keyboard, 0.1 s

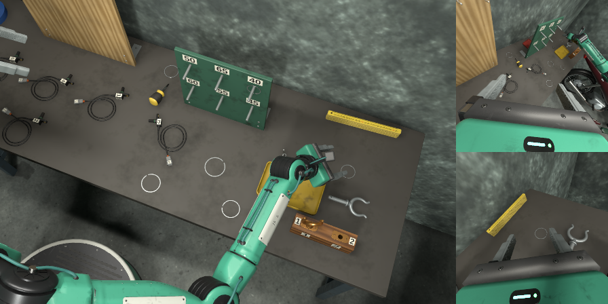R 305 1178 460, 75 57 35, 39 5 -92, 73. L -505 896 630, 76 64 11, 29 -19 -94, 110. Base. Camera 1289, 0 92 38, 100 0 0

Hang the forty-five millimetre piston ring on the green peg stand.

R> d14 f14 k2 e2 j1
